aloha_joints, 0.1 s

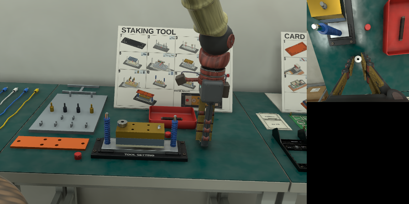R joints 26 44 28 63 0 44 54, 667 -306 827, 0 0 -100, 99 17 0, 23. Torso joints 258. Camera -103 -321 1246, 90 20 -39, 23 -97 4
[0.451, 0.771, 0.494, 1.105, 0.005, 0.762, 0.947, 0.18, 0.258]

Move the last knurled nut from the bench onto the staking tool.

[0.452, 0.744, 0.491, 1.121, 0.011, 0.775, 0.937, 0.12, 0.258]
